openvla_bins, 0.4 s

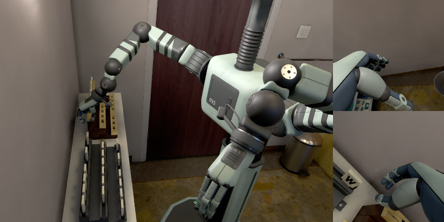R -354 41 1166, -10 83 56, -98 3 -22, 20, tips 13 23 104, 20 55 105, 6 55 105, -8 34 55. L 99 170 541, -10 83 55, 66 -36 66, 81, tips 13 10 103, 18 -89 104, 3 -89 105, -11 -90 102. Base. Camera 862, 10 -83 -55

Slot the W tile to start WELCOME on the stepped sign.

131 162 109 128 128 128 63 128 128 128 128 128 128 128 128 128 128 128 128 128 128 128 128 128 128 255 128 128 128 128 128 128 128 128 128 128 128 128 128 128 128
